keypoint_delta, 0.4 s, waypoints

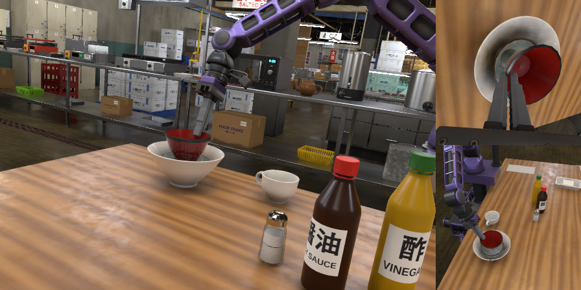R -26 192 912, -19 93 -33, -44 -38 -82, 3. Camera 1038, 3 23 97, 99 -11 0

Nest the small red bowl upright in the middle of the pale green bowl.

R501538501502501502498498495
